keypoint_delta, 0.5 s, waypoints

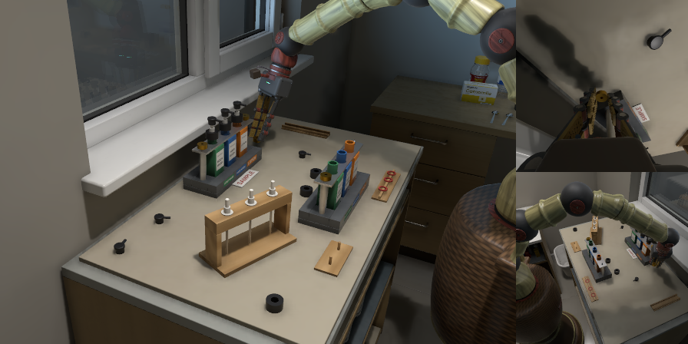R 23 583 1355, -28 94 -19, 56 0 -83, 23. Base. Camera 655, 2 47 88, 100 -3 0

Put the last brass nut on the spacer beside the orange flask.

R649402406506500488500500504 B500500500
